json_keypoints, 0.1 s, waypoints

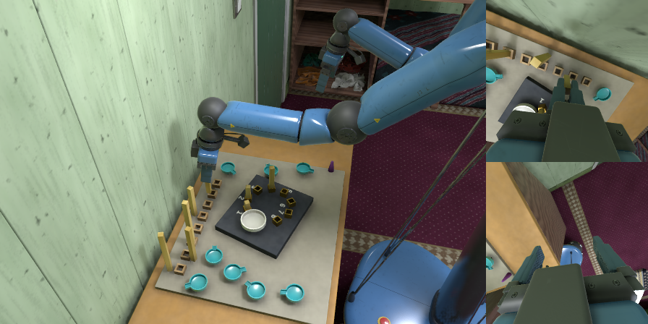R 524 -200 153, 17 0 -98, 0 -100 0, 94. L 670 348 120, 15 5 -99, 41 -91 2, 12. Camera 175 1003 935, 36 -63 -69, -88 -47 -3
{"right": {"points": [502.8, -200.5, 271.2, 523.3, -143.1, 153.2, 523.8, -257.1, 152.9]}, "left": {"points": [651.4, 341.7, 238.0, 676.6, 333.2, 119.9, 663.3, 362.7, 119.4]}}

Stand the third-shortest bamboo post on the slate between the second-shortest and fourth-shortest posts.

{"right": {"points": [503.1, -200.6, 271.9, 523.7, -143.2, 153.9, 524.2, -257.2, 153.6]}, "left": {"points": [620.7, 322.3, 244.6, 642.2, 319.8, 126.2, 629.8, 336.0, 125.3]}}
